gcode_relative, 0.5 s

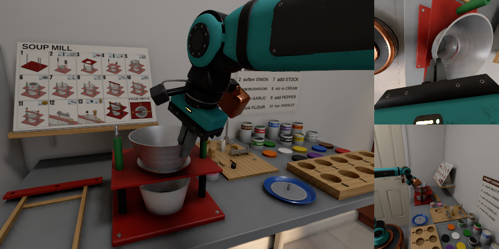R 462 198 187, 33 20 -92, 78 50 38, 3. Base. Camera 65 265 353, 95 -18 -26, -18 -98 1

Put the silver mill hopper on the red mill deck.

G91 G1 X-0.2 Y0.0 Z-4.4 A-0.1 B0.3 C0.0 S20.0
